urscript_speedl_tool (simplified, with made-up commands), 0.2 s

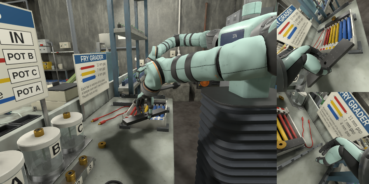R 19 187 957, 0 100 0, -99 0 -14, 16, tips 13 25 105, 18 53 105, 3 54 105. L 19 238 545, 0 100 0, 53 0 -85, 32, tips 13 -17 105, 17 -61 105, 3 -61 105. Base. Camera 1229, -1 26 97, 100 4 0

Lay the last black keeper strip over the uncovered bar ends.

right: speedl(in_tool([0.000, 0.000, 0.000, 0.00, 0.00, 0.00]), a=5)
right: rq_move(204)
right: set_thumb([0.000, 0.000, 0.000])
right: set_index([0.000, 0.000, 0.000])
right: set_middle([0.000, 0.000, 0.000])
left: speedl(in_tool([0.087, -0.162, 0.000, 0.00, 0.00, 1.25]), a=5)
left: rq_move(201)
left: set_thumb([0.000, 0.000, 0.000])
left: set_index([0.000, 0.000, 0.000])
left: set_middle([0.000, 0.000, 0.000])
set_base([0.000, 0.000, 0.00])
